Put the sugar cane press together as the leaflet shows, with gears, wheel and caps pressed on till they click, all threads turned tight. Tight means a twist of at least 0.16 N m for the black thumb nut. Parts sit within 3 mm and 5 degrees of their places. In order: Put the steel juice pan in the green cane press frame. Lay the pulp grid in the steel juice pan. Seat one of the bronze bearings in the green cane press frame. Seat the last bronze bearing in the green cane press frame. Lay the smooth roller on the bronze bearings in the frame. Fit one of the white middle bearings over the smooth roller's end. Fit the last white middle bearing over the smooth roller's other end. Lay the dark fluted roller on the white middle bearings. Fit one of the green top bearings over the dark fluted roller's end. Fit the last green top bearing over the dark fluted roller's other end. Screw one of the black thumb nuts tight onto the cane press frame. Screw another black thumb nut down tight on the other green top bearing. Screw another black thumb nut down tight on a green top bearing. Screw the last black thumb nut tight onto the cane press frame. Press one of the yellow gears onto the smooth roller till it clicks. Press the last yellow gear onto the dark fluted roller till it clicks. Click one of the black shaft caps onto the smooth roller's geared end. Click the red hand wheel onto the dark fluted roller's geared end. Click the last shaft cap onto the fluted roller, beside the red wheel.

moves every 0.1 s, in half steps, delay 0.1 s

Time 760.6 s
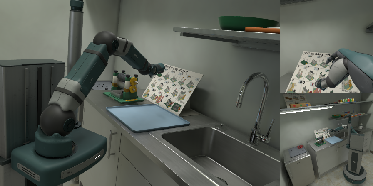C515 R536559602506559581582451530043t516506624i515586625m506544574e467516479

B459503418
B459503419
B460503419
B460503420
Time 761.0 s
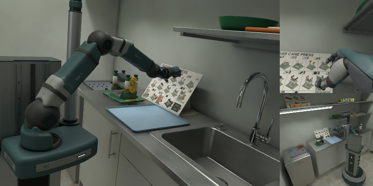C515 R559559581525559577587451509043t516506624i515586625m506544574e462516479

B462503422
B464503426
B466503432
B469502439
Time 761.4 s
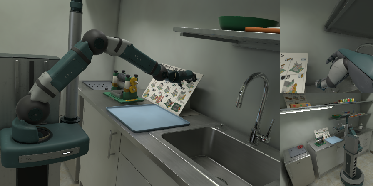C515 R575559557542559569586451489043t516506624i515586625m506544574e457516480

R499500502 B472502446
B476502452
B480501460
B485501470
